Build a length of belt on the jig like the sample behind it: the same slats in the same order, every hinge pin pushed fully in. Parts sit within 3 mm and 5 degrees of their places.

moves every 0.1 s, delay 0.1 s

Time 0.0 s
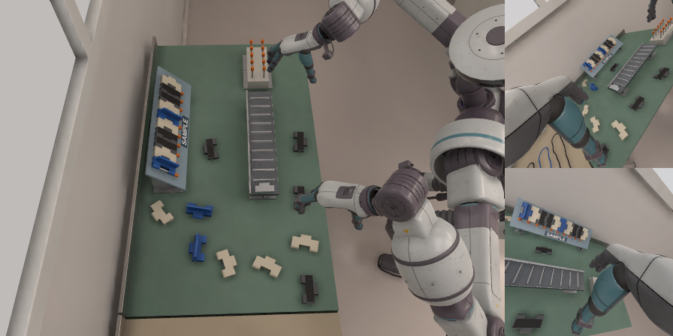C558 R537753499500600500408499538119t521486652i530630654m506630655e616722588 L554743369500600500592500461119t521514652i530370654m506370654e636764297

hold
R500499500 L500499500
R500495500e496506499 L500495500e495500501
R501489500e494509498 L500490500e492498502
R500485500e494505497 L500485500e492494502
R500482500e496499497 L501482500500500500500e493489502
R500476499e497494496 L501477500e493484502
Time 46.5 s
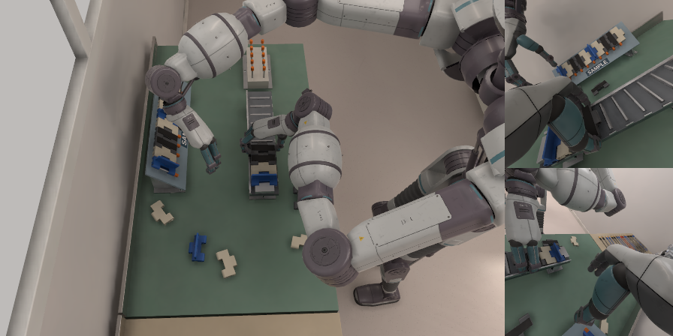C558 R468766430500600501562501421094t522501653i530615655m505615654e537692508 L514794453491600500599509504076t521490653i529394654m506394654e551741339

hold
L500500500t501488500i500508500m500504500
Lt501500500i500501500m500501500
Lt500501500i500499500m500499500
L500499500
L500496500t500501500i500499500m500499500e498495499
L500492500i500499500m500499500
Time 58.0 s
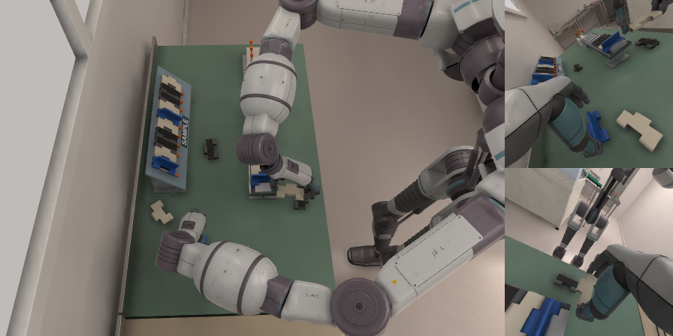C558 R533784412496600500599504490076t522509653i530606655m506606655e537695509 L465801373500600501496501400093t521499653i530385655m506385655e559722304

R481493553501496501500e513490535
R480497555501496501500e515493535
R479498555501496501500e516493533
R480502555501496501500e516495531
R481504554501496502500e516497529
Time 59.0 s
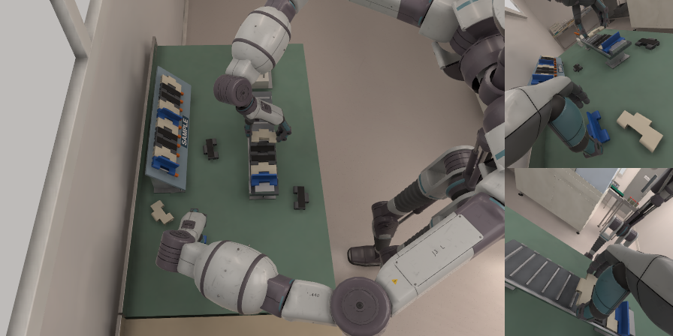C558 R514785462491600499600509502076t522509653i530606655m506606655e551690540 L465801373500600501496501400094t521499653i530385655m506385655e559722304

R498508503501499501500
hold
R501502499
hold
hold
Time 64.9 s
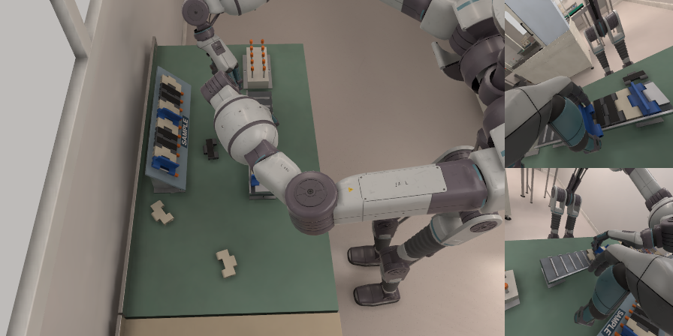C558 R481771508498600502560502420094t521500653i530615655m506615655e564689556 L508784459492600500403492479076t522490653i530394655m506394654e538714361

R477490530500519500500 L516506531500513501500e501501535
R477490530500519500500 L511508520500509501500
R478491529500518500500 L506509509500505500500
R479493527500517500500 L503507503
R483496522500514500500
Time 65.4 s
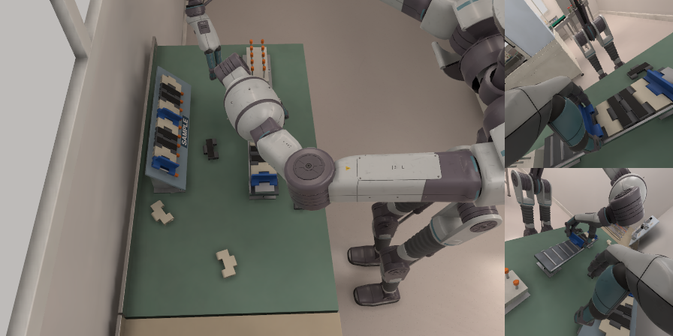C558 R470766522500600501533501406094t521500653i530615655m506615655e564690556 L514788471491600501400491497076t522490653i530394655m506394654e538715377

R488500517500511500500e496500498
R493502510500506500500
R496502505500503500500
hold
hold
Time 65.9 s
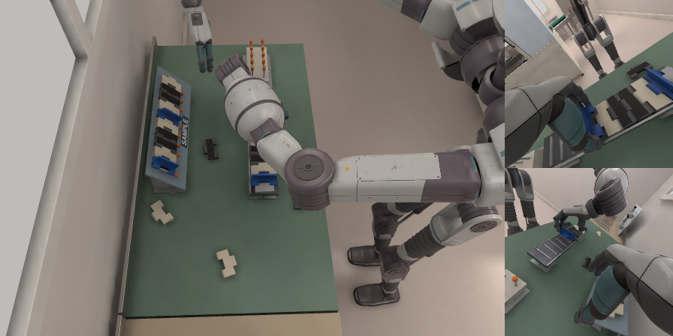C558 R464765530501600500516500401094t521500653i530615655m506615655e563690555 L514788471491600501400491497076t522490653i530394655m506394654e538716377

hold
hold
hold
L501504500499501500500
L501508499
L501508500499500499500
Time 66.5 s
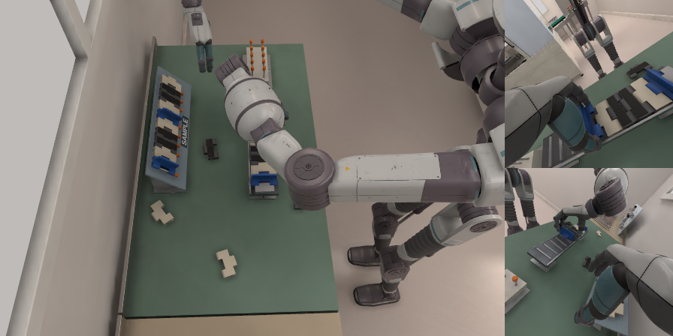C558 R464765530500600501516501401094t521500653i530615655m506615655e563690555 L514789471491600500400491497076t522490653i530394655m506394654e538716377

L500505500
L499503500
L498504500
L498504500
L500504500
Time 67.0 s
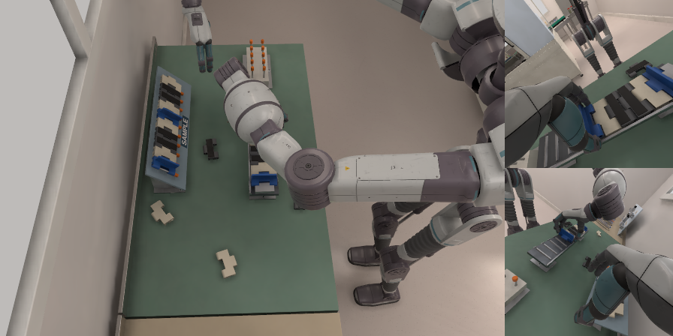C558 R464765530500600501516501401094t521500653i530615655m506615655e563690555 L514792471492600500400492497076t522490653i530394655m506394654e539718378

L500504500
L501504500
hold
L500501500
hold
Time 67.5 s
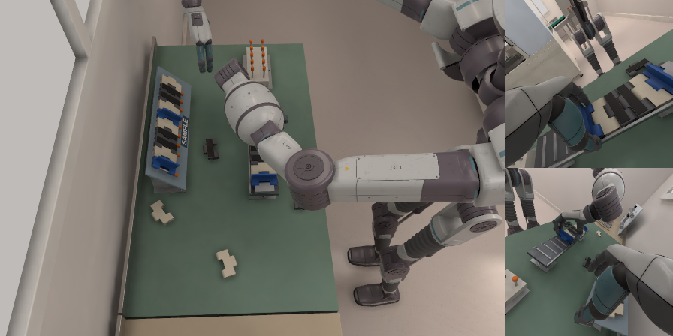C558 R464765530500600501516501401094t521500653i530615655m506615655e563690555 L514794471492600500400492497076t522490653i530394655m506394654e539719379

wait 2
Lt500487500i500508500m500504500
Lt500501500i500501500m500501500
L500500500i500499500m500499500
hold
Lt500499500i500499500m500499500
Lt500501500i500499500m500498500
Lt500504500i500495500m500495500
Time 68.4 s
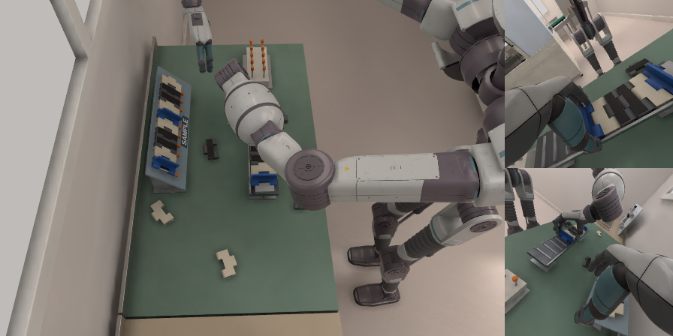C558 R464765530501600501516501401094t521500653i530615655m506615655e563690555 L514794471492600500400492497080t522493653i530392655m506392654e539719379

Lt500508500i500491500m500491500
Lt500507500i500493500m500494500
Lt500503500i500497500
hold
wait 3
L500498500
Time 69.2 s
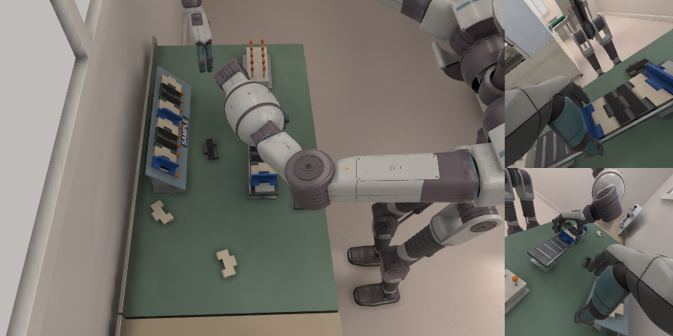C558 R464765530501600501516501401094t521500653i530615655m506615655e563690555 L514794471492600500400492497095t522500653i530384655m506384654e539719379

L500495500
L499487499500499500500e497491497
L499479499500497500500e496487494
L497469498500494500500e496484490
R500500500 L496461497501490500500e496483486
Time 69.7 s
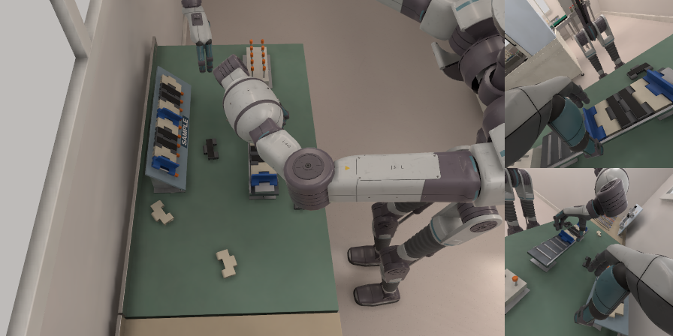C558 R464765530501600501516501401094t521500653i530615655m506615655e563690555 L513787471492600499401492494095t522500653i530384655m506384654e538716377

L494455495501486500500e496480480
L493454493501483499500e496480477
L490457490501481499500e496482476
L484463486501480499500e498485473
L478473481501480499500e499489472
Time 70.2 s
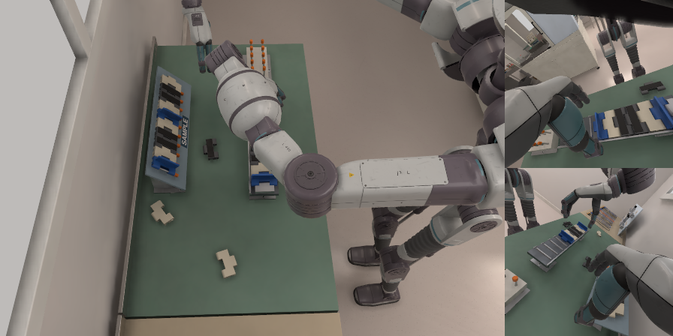C558 R464766530501600501516501401094t521500653i530615655m506615655e563690555 L509765467492600498406492467095t522500653i530384655m506384654e536706367

L472484475501480499500e501494471
L467493470501481499500e502497471
L463496467501481500500e503498471
L462500466501481500500e504500472
L462501466501480500500e504501474
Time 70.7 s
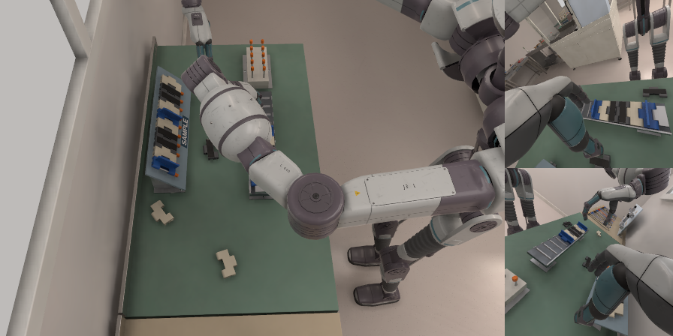C558 R464765530500600501516501401094t521500653i530615655m506615655e563690555 L494758453494600497424494436095t522500653i530384655m506384654e537702353

L462500466501480500500e504500476
L462500466501480500500e505499478
L462501466501481500500e504499480
L462500466501481500500e504499482
L462501466501481500500e504499483
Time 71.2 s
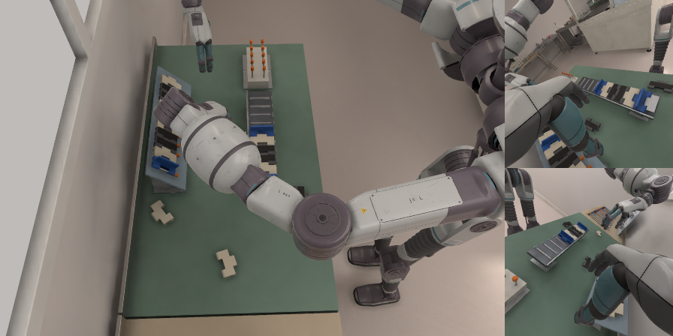C558 R464765530500600501516501401094t521500653i530615655m506615655e563690555 L476758436497600497448496415095t522500653i530384655m506384654e539702341

L462500466501480501500e504498485
L462499466500480501500e504498488
L463500466500480501500e503499490
L463502466501481500500e502499493
L462502466501481500500
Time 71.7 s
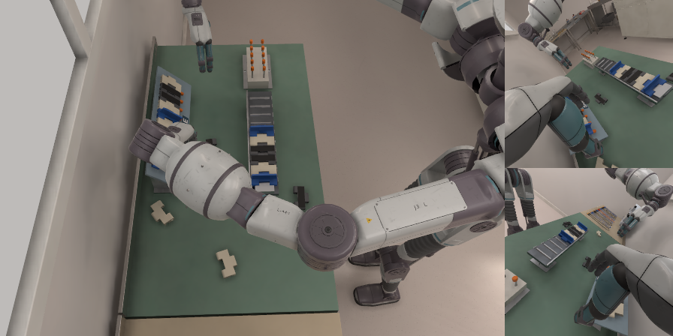C558 R464766530500600501516501401094t521500653i530615655m506615655e563690555 L455759417498600497485497401095t522500653i530384655m506384654e541702335

L465505469500481501500
L470513473500480501500
L476524478500480501500
L482533484501480501500e504513490
L488542490501481501500e506516489
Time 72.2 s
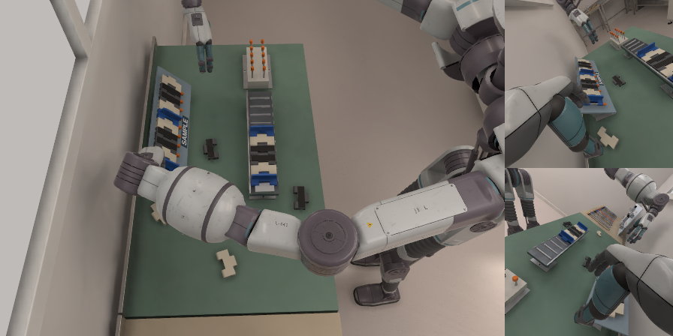C558 R464766530500600501516501401094t521500653i530615655m506615655e563690555 L439765402500600498520498402095t522500653i530384655m506384654e541704333

L492548492501481500500e506520489
L493551494500481500500e507522491
L494551495500481501500e506522493
L495545496500484501500e506518496
L497539497501487501500e504516499
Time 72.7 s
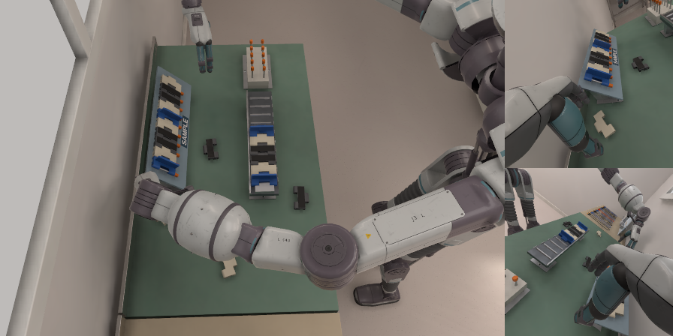C558 R464765530500600501516501401094t521500653i530615655m506615655e563690555 L434790398501600499552498415095t522500653i530384655m506384654e544713329

L499531499501491501500
L499520500500495501500
L499509500
hold
L501502501500500500500
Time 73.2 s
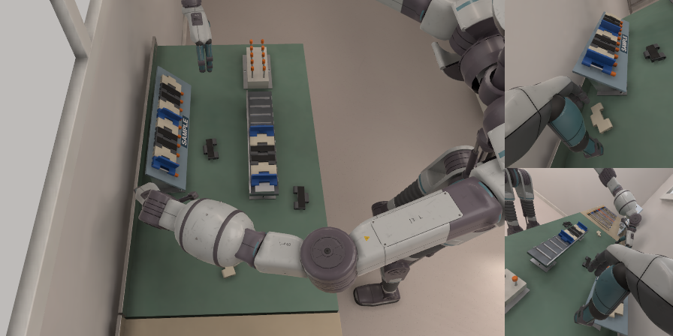C558 R464765530500600501516501401094t521500653i530615655m506615655e563690555 L433801397501600500562499421095t522500653i530384655m506384654e545719329

hold
hold
hold
L500503501
L499505502
L498509504501500500500
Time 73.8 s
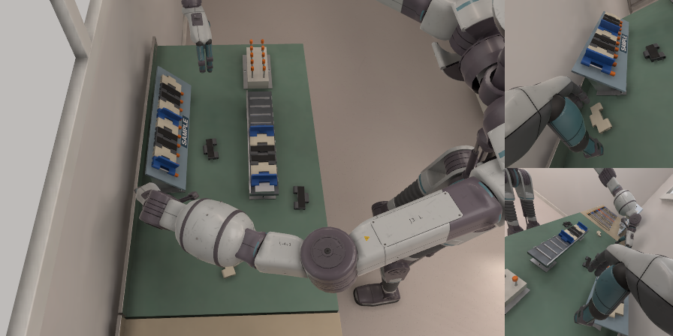C558 R464765530501600501516501401094t521500653i530615655m506615655e563690555 L433801397501600500562499421095t522500653i530384655m506384654e545719330

L497512505501499500500
L498514506
L498513507
L499512508501500500500
L501512506
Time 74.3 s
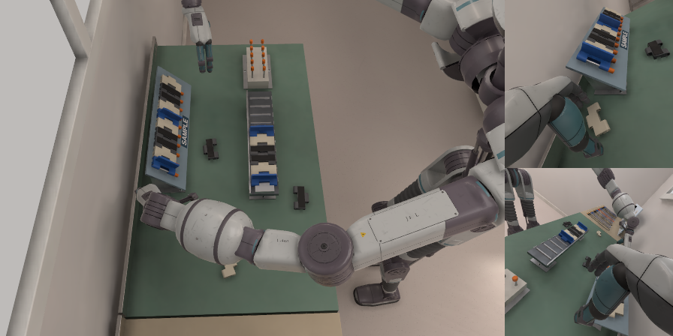C558 R464765530501600501516501401094t521500653i530615655m506615655e563690555 L432807400501600501562500422095t522500653i530384655m506384654e545723334

L503511505
L503510504t500498500i500502500m500502500
L503508503t500494500i500505500m500505500
L502506502t500491500i500508500m500509500
Lt500489500i500510500m500510500
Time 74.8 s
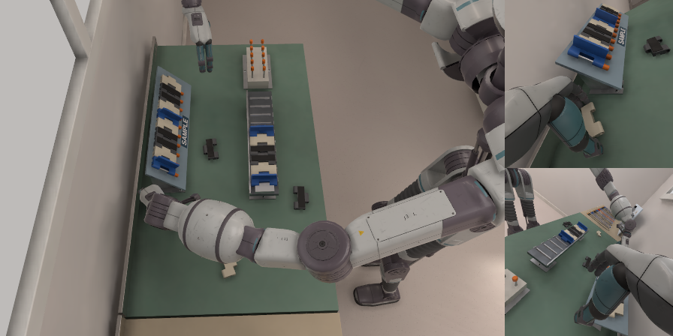C558 R464765530500600501516501401094t521500653i530615655m506615655e563690555 L433812402501600502562501422091t522498653i530386655m506386654e545727337

Lt500496500i500502500m500502500
Lt501482500i500510500m500505500
Lt502468497i500519499m500509499
Lt502461495i500524498m500513499
hold
Lt502462494i499526497m500515498
Lt502464494i499524497
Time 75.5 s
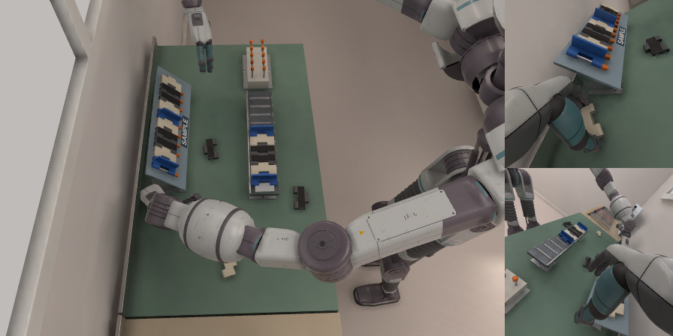C558 R464766530501600501516501401094t521500653i530615655m506615655e563690555 L433813403501600502562501422076t521489653i530394655m505393654e545727337

Lt502466495i499522498m501513498
L501501499t502468496m501512499
L501499497t502470497i500520499m501511499
L500493494t502473497i500518499m500510499e499492492
L500486490t501475497i500516499
L500475486500501500500t501476498m500509499
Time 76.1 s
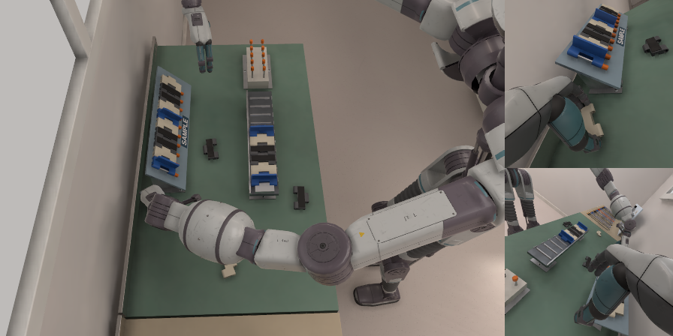C558 R464766530501600501516501401094t521500653i530615655m506615655e563690555 L434811401501600502562501422076t522490653i530394655m506393654e545726335

L501469485500503500500i499516499
L502462489500507500500
L503458493499511500500t501474498i500517499
L505456500499515500500e496479497
L507458506499518500500t501473497m500510499e495480503
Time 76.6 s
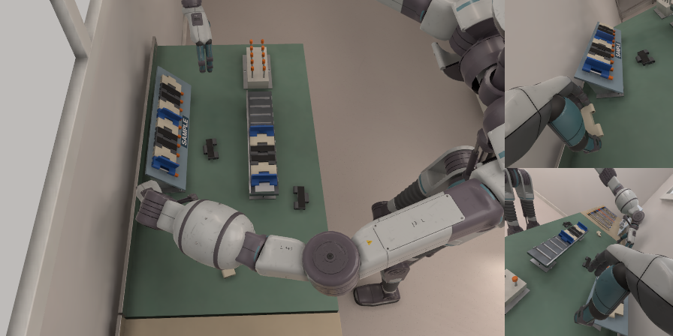C558 R464765530500600501516501401094t521500653i530615655m506615655e563690555 L435793395500600501553501415076t521490653i530394655m506393654e546718327

L511464512500519500500i499518499e494485507
L516472517499520499500t502472497e495490509
L521482523499520500500e495494509
L526490529499521500500e496497509
L530497533499521500500e497501510
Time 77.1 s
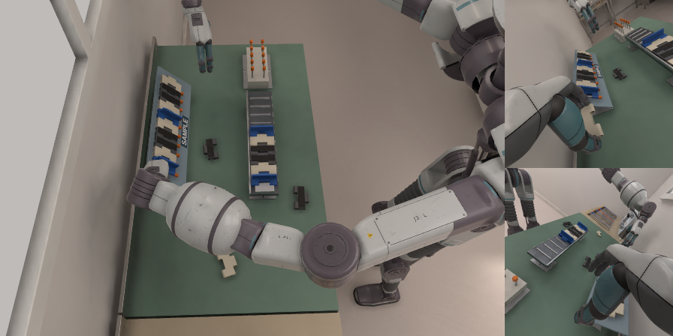C558 R464765530501600501516501401094t521500653i530615655m506615655e563690555 L442778404499600499520500402076t522490653i529394655m505393654e544711329

L531499535499520499500e496502511
L532499535499520499500e496502512
L531499534499520500500e496502514
L531499535500520500500e496501516
L532499535500520500500
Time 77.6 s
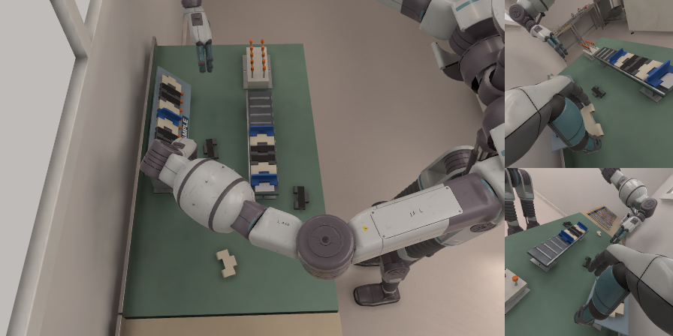C558 R464765530500600501516501401094t521500653i530615655m506615655e563690555 L458777421497600498484498401076t522490653i529394655m505393654e542711334

L532501533499520500500
L532500534499520500500
L531499534499520500500t501473497
L531500535499520500500e495498525
L531499534499520500500e495497526
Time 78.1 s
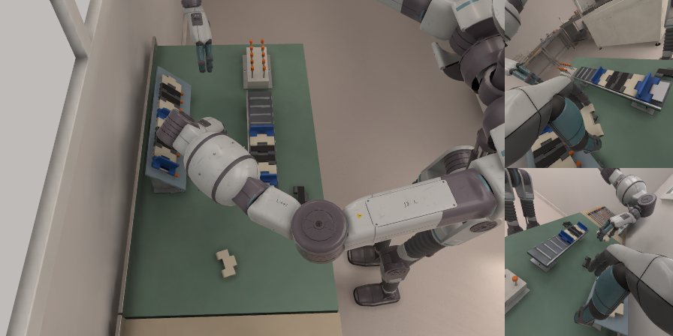C558 R464765530501600501516501401094t521500653i530615655m506615655e563690555 L473777437496600499453497412076t522490653i529394655m505393654e540712343

L531498534499520500500e495498527
L532500533499520500500e496500528
L531500533499520500500e496500529
L530498534499520500500e497498530
L532499534499520500500e498499532
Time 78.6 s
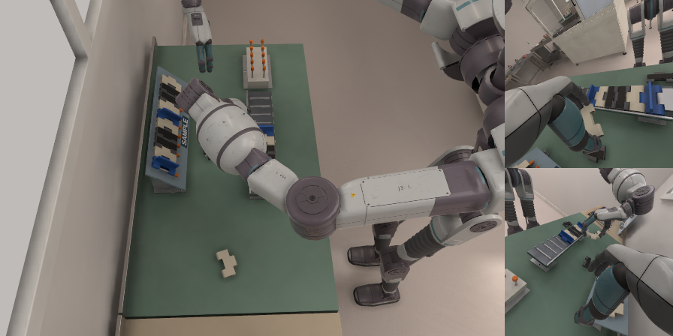C558 R464765530500600501516501401094t521500653i530615655m506615655e563690555 L490776457494600499422495437076t522490653i529394655m505393654e538711356

L532499534499520500500e499499533
L531498533499520501500e500497534
L530502532499520500500e501499535
L528504530499519500500e502500535
L523510525499518500500e503503533
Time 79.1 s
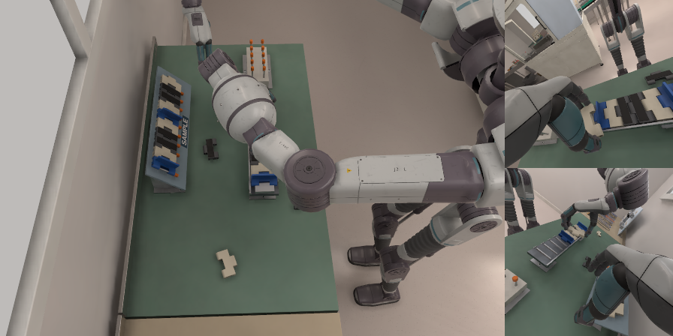C558 R464765530501600501516501401094t521500653i530615655m506615655e563690555 L506776474493600500405493469076t522490653i529394655m505393654e537711373

L518516519499517501500
L512522511499513500500
L507522505500509500500
L502516501500505500500
L501509499
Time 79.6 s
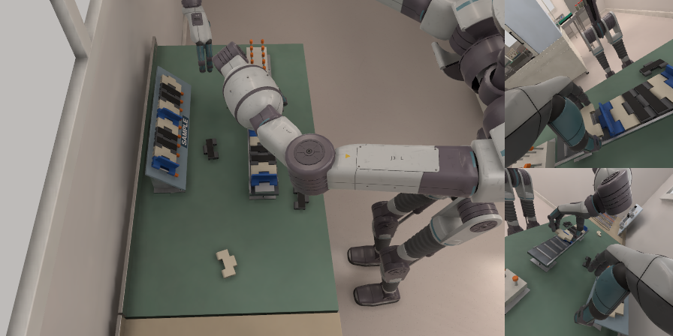C558 R464766530500600501516500401094t521500653i530615655m506615655e563690555 L513786481492600501401492493076t522490653i529394655m505393654e539715386

L500504499
hold
hold
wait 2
Lt500473497i500517499m501510499
L500499500500501500500
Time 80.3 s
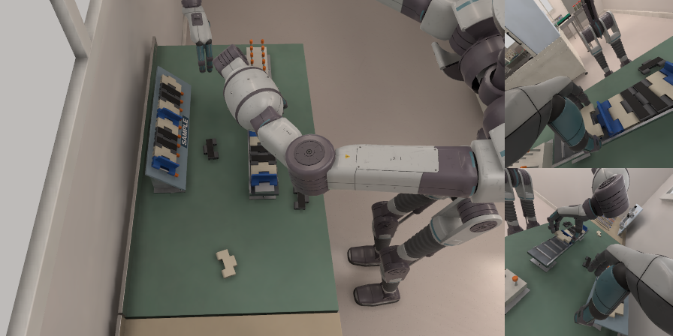C558 R464765530500600501516501401094t521500653i530615655m506615655e563690555 L513787481492600501401492493076t522490653i529394655m505393654e539716387

hold
L500500500
hold
L500501500
L501506500
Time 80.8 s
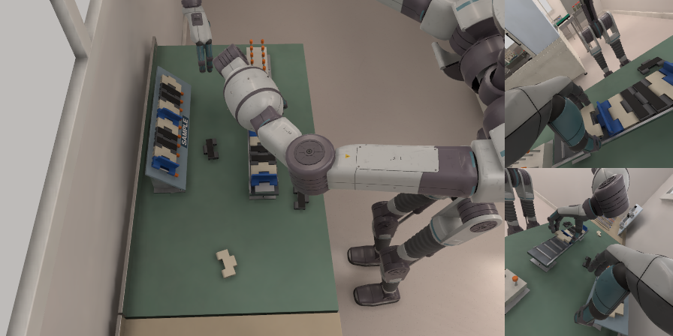C558 R464765530501600501516501401094t521500653i530615655m506615655e563690555 L513787481492600501400492494076t521490653i530394655m506393654e539716387

L502511500499500500500
L502510499
L500505500
L498503500e500497503
L498504500e500498504
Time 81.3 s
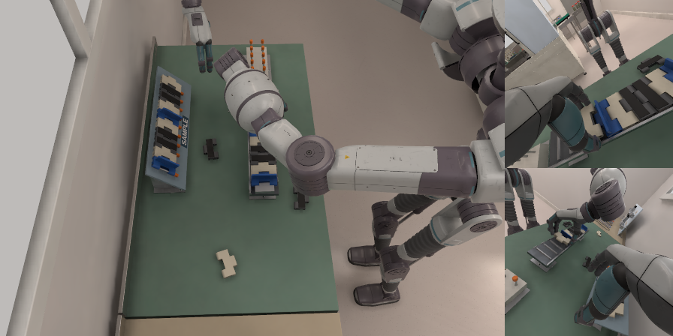C558 R464766530501600501516501401094t521500653i530615655m506615655e563690555 L514791481492600500400492494076t521490653i530394655m506393654e540718388

L498504500
L500505500
L501504500
L500503500
hold
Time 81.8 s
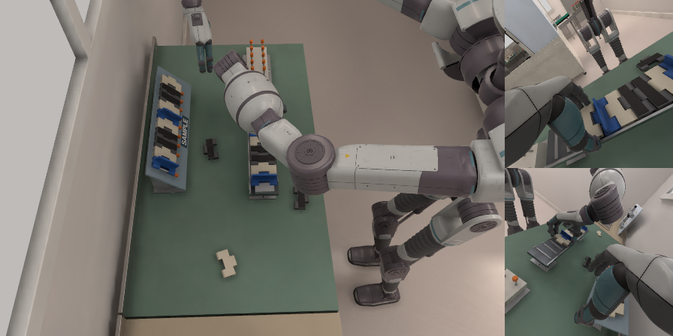C558 R464766530501600501516501401094t521500653i530615655m506615655e563690555 L513793481492600500400493494076t521490653i530394655m506393654e540718389

Lt502473497m500510499
hold
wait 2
L501500500t501486500i500509500m500505500
Lt499500500i500501500m500501500
Lt500501500i500499500m500499500
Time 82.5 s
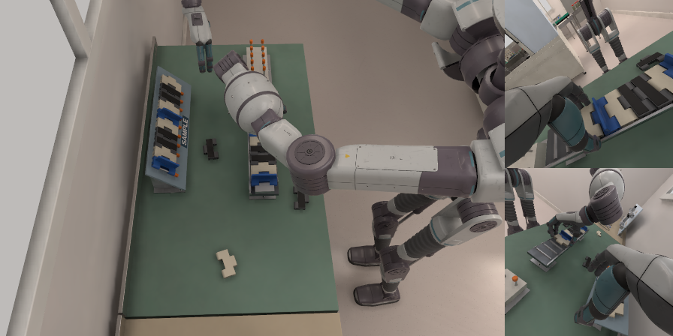C558 R464766530501600501516501401094t521500653i530615655m506615655e563690555 L513794481492600500400492494076t521490653i530394655m506392655e540718389

hold
Lt500499500i500499500m500499500
Lt500501500i500499500m500499500
Lt500505500i500495500m500495500
Lt500509500i500491500m500492500
Lt500507500i500494500m500494500
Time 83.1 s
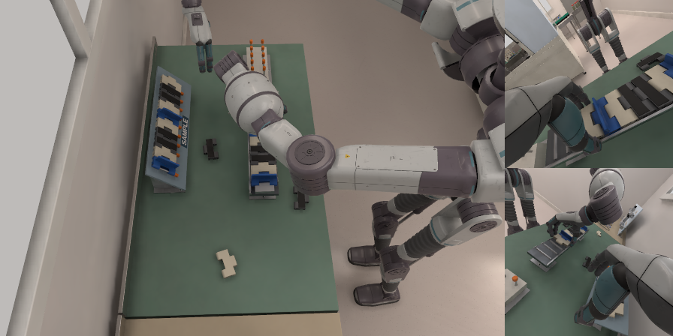C558 R464765530501600501516501401094t521500653i530615655m506615655e563690555 L513794481492600500400492494083t521494653i530391655m506390655e540718389

Lt500503500m500498500
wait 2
L500498500
L500494500
L500489499500499500500
L502484496500497500500
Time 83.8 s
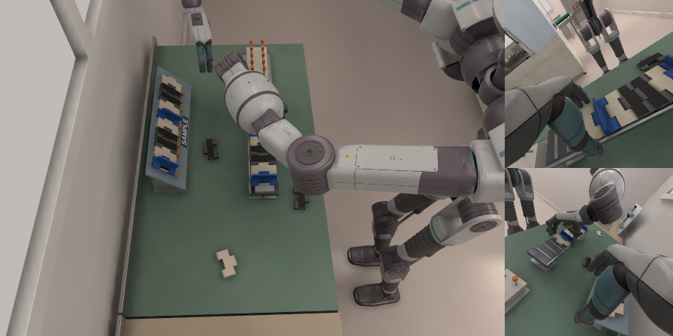C558 R464766530501600501516501401094t521500653i530615655m506615655e563690555 L513793481492600500400492494095t521500653i530385655m506384655e540718388

L504481491500494500500
L507479484500490499500e494492469
L510482478501486499500e494494458
L512486473501482499500e496498450
L514491471501481498500e499502446
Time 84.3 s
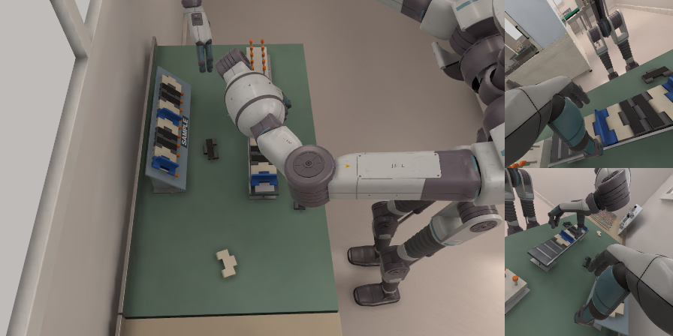C558 R464766530501600500516500401094t521500653i530615655m506615655e563690555 L516783475492600499402492481095t521500653i530385655m506384655e538714376

L515494469501480498500e503504445
L515498469501480498500e506505444
L515499468501480498500e509504445
L516501468501480498500e511504446
L516500468502480498500e513503446
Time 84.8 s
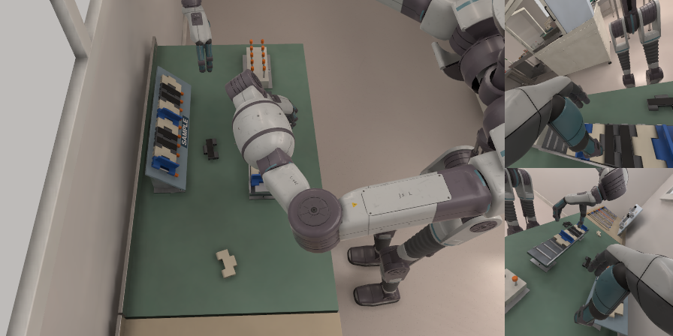C558 R464765530501600501516500401094t521500653i530615655m506615655e563690555 L524780460494600498415494448095t521500653i530385655m506384655e540715348

L516501468502481498500
L515504469501481499500
L515506470501481499500
L514510471501480498500
L514514471501480498500e522503457
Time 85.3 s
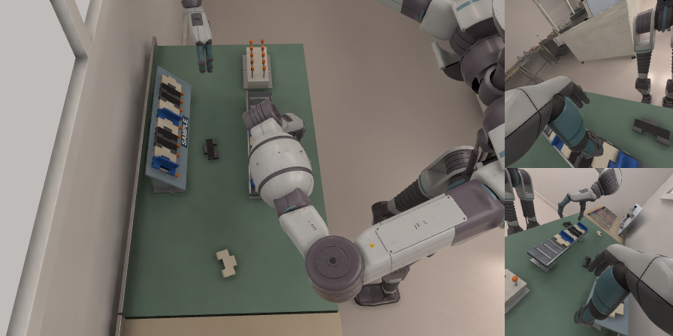C558 R464765530500600501516500401094t521500653i530615655m506615655e563690555 L532781444496600498439496421095t521500653i530385655m506384655e548717321

L514516472501481499500
L513517473501481499500
L514518473501481499500
L513518473501481499500
L513518474501481499500
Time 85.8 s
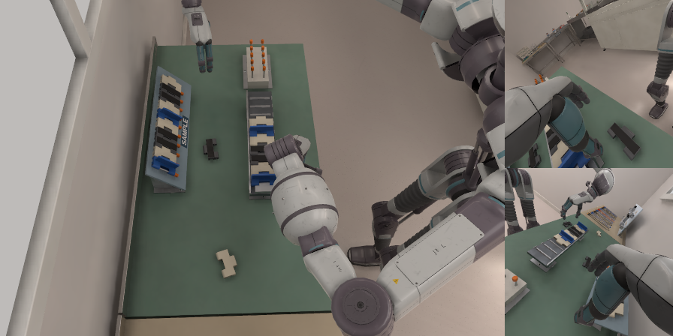C558 R464766530501600501516500401094t521500653i530615655m506615655e563690555 L540790429499600498470498405095t521500653i530385655m506384655e561719300

L511518477501483499500
L509517481501487500500e521503478
L506514487501491500500
L504509494500495500500
L502506498
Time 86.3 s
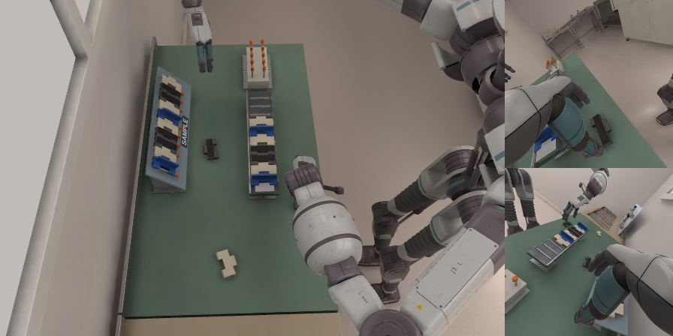C558 R464765530500600501516501401094t521500653i530615655m506615655e563690555 L545798418501600500497500400095t521500653i530385655m506384655e573722287

hold
hold
hold
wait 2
L500504499
L500509499
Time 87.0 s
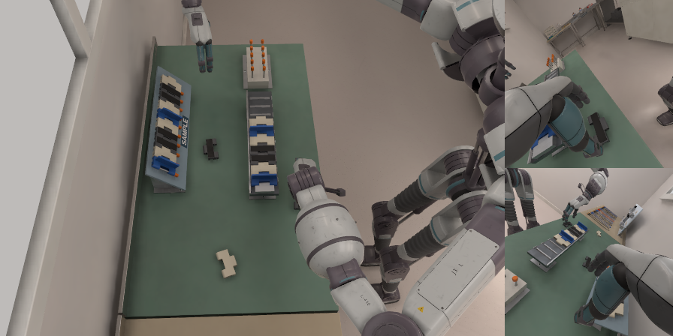C558 R464765530500600501516501401094t521500653i530615655m506615655e563690555 L546800418501600500498500400095t521500653i530385655m506384655e574722287

L500516499
L500521499501500500500t501499500i500501500m500502500
L500524499t501495500i500505500m500505500
L501522499t500492500i500508500m500508500
L500515500t500489500i500510500m500510500
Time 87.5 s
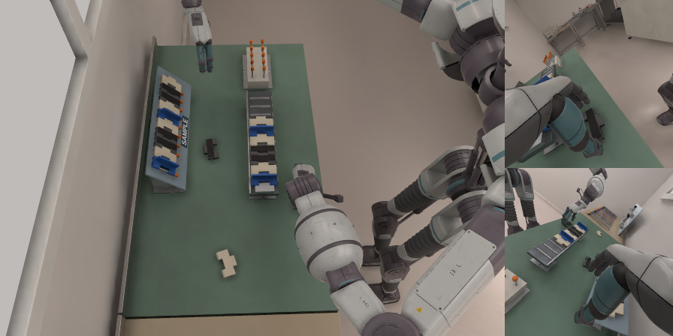C558 R464766530501600501516501401094t521500653i530615655m506615655e563690555 L546808417501600500498500400092t521498653i530386655m506386655e575727287

L500509500t500496500i500502500m500501500
L500504500t501485500i500509500m500504499
Lt502470498i499518499m500508499
Lt502461495i499524498m500512499
hold
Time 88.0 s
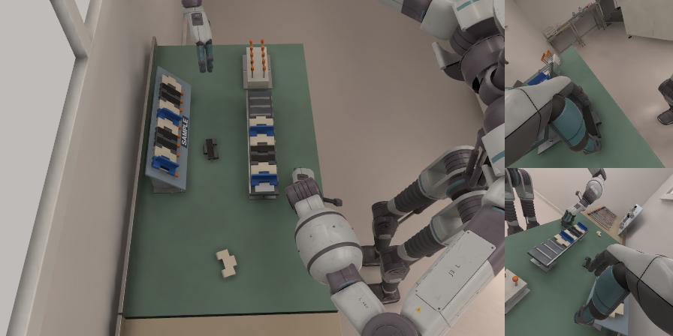C558 R465765530500600501516501401094t521500653i530615655m506615655e563690555 L546812417501600500498500400077t521491653i530394655m506393654e575729288

Lt503462494i500525497m500514498
Lt503463494
Lt502466495i500523498m500513499
Lt502468496i500521498m500512499
Lt502471497i500519499m500510499
L500500500t501474497i500517499m500509499
L500497500t501476498i500515499
L499489503500498500500t501477498m500508499e497493500
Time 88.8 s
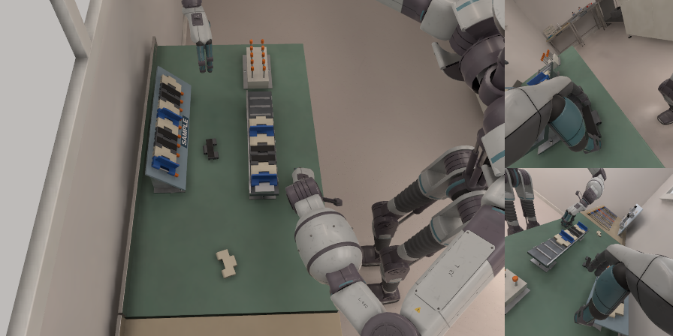C558 R464766530501600501516501401094t521500653i530615655m506615655e563690555 L546812417501600500498500400076t521490653i530394655m506394654e575729288

L497482507500495500500
L494477513500491501500
L493476518500488501500
L490474524501484501500
L488475527501481501500
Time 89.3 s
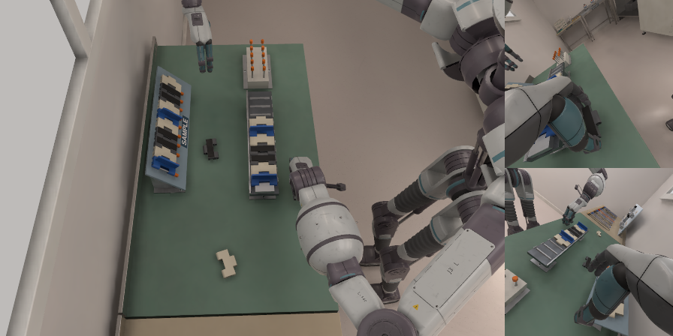C558 R464765530500600501516501401094t521500653i530615655m506615655e563690555 L543802423500600500513500401076t521490653i530394655m506394654e573727289

L488476529501480501500
L488476529501480501500
L488475529502480501500e486510523
L488476529501480502500e484509527
L488478530501480502500e483511531
